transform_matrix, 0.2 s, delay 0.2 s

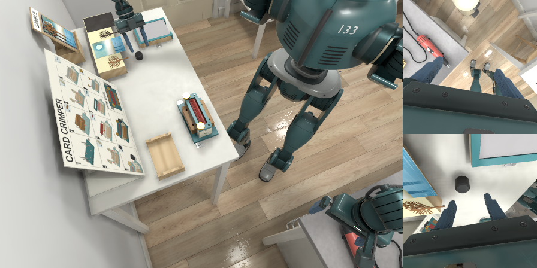R 271 -623 64, 18 46 -87, -94 35 0, 59. L 499 299 202, 0 0 -100, 0 -100 0, 110. Base. Camera 761 78 832, -37 -27 -89, -61 79 1
right matrix: -0.307 -0.935 0.177 0.271 -0.814 0.355 0.461 -0.623 -0.494 -0.002 -0.870 0.064; gripper: 0.059
left matrix: 1.000 0.000 0.003 0.499 0.000 -1.000 -0.001 0.299 0.003 0.001 -1.000 0.202; gripper: 0.110
base: 0.000 0.000 0.000

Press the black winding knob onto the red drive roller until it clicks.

right matrix: -0.311 -0.933 0.179 0.270 -0.812 0.359 0.461 -0.624 -0.494 -0.002 -0.869 0.056
left matrix: 1.000 0.000 0.003 0.498 0.000 -1.000 -0.001 0.299 0.003 0.001 -1.000 0.203
